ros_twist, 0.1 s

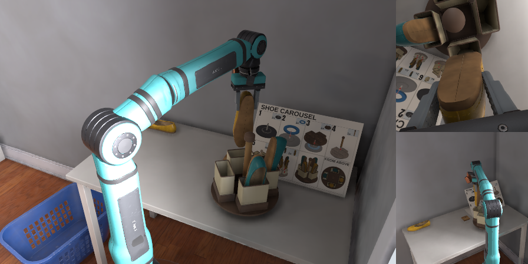R 477 -296 366, -2 -1 -100, -35 94 0, 54. Camera -599 -334 925, 83 17 -53, 20 -98 0

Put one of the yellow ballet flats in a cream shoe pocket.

twist: {linear: {x: 0.000, y: 0.001, z: -0.023}, angular: {x: -0.03, y: -0.03, z: -0.05}}
gripper: {position: 0.045}
